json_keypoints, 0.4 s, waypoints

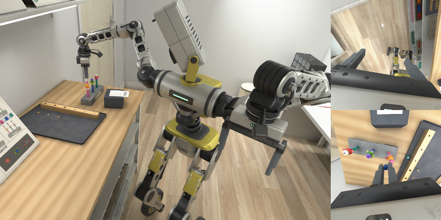R 83 -658 175, 0 0 -100, 61 79 0, 12. L 384 348 374, 0 0 -100, 0 -100 0, 110. Base. Camera 859 404 742, -72 -46 -52, -58 81 10
{"right": {"points": [82.4, -658.4, 295.0, 72.7, -670.8, 174.9, 92.5, -645.1, 175.0]}, "left": {"points": [384.4, 347.9, 493.9, 384.5, 282.8, 373.9, 384.4, 412.8, 373.9]}, "base": [0.0, 0.0, 0.000]}

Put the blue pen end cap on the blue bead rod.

{"right": {"points": [34.2, -679.3, 295.1, 27.8, -692.4, 175.1, 39.4, -666.1, 175.1]}, "left": {"points": [384.2, 347.7, 493.8, 384.3, 282.8, 373.7, 384.2, 412.8, 373.8]}, "base": [0.4, 0.1, 0.000]}
